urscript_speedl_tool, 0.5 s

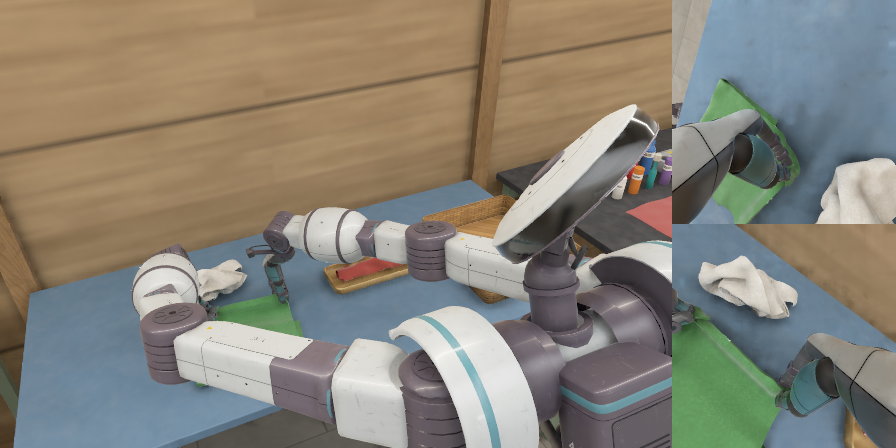R -213 1052 1233, 14 94 -32, -36 35 86, 0, tips 21 47 154, 30 63 155, 5 58 153. L -421 1044 1166, 21 67 71, -7 -72 70, 0, tips 19 -52 153, 29 -68 155, 5 -57 153. Base. Camera 1898, -2 55 84, 100 4 0

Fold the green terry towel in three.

speedl(in_tool([-0.001, 0.005, 0.004, 0.02, -0.01, 0.00]), a=5) # right
rq_move(255) # right
set_thumb([0.000, 0.000, 0.000]) # right
set_index([0.000, 0.000, 0.000]) # right
set_middle([0.000, 0.000, 0.000]) # right
speedl(in_tool([0.002, -0.001, 0.007, 0.00, -0.01, -0.01]), a=5) # left
rq_move(255) # left
set_thumb([0.000, 0.000, 0.000]) # left
set_index([0.000, 0.000, 0.000]) # left
set_middle([0.000, 0.000, 0.000]) # left
set_base([0.000, 0.000, 0.000])
